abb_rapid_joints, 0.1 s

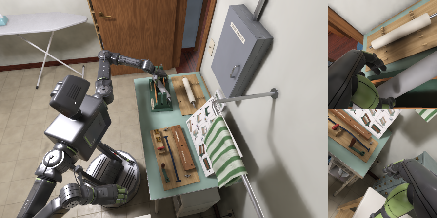R joints 94 82 -57 130 -76 82 -162, 339 -258 292, 1 0 -100, 82 57 1, 96, tips 15 -12 123, 21 106 124, 4 106 125, -13 107 122, -28 104 102. L joints 85 122 -86 119 64 -63 51, 264 600 142, 1 0 -100, -68 -73 0, 56, tips 15 -11 124, 24 -82 125, 6 -82 125, -10 -40 66, -21 -39 59. Torso joints 449. Base. Camera 595 -357 1212, -17 56 -81, 94 34 3
T_ROB_R: MoveAbsJ [94.1,81.9,-56.6,130.4,-75.7,81.8,-161.8], vmax, fine, tool0;
T_ROB_R: g_MoveTo 96.0;
T_ROB_R: Set_thumb [14.9,-12.1,123.1];
T_ROB_R: Set_index [21.1,105.7,124.2];
T_ROB_R: Set_middle [4.0,106.3,125.3];
T_ROB_R: Set_ring [-12.5,106.7,121.6];
T_ROB_R: Set_little [-28.1,104.4,102.2];
T_ROB_L: MoveAbsJ [84.7,121.9,-85.8,118.8,64.5,-62.7,51.2], vmax, fine, tool0;
T_ROB_L: g_MoveTo 55.9;
T_ROB_L: Set_thumb [14.7,-11.2,124.0];
T_ROB_L: Set_index [24.2,-81.9,125.1];
T_ROB_L: Set_middle [6.2,-82.2,125.3];
T_ROB_L: Set_ring [-10.0,-39.8,66.0];
T_ROB_L: Set_little [-21.2,-38.8,59.3];
Set_torso [449.3];
Set_base [0.0,0.0,0.0];

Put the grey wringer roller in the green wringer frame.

T_ROB_L: MoveAbsJ [84.4,121.8,-88.4,118.7,62.5,-60.3,52.7], vmax, fine, tool0;
T_ROB_L: Set_thumb [14.8,-11.2,124.0];
T_ROB_L: Set_index [24.3,-82.8,126.0];
T_ROB_L: Set_middle [6.0,-82.1,125.3];
T_ROB_L: Set_ring [-10.2,-39.8,66.3];
T_ROB_L: Set_little [-20.9,-38.8,59.4];
Set_base [0.1,0.1,0.0];
